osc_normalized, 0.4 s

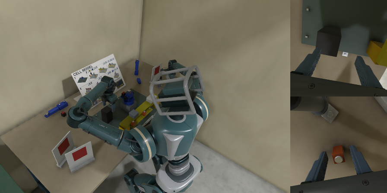R 551 -532 24, 0 0 -100, 92 -39 0, 46. L 441 160 168, 1 0 -100, -97 -26 -1, 70. Base. Camera -337 567 1029, 55 -51 -65, -62 -78 9

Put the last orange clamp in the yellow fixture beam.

[0.000, 0.000, 0.000, 0.000, 0.000, 0.000, 0.69, 0.000, 0.002, 0.001, 0.000, 0.000, 0.000, -0.28, 0.000, 0.000, 0.000]
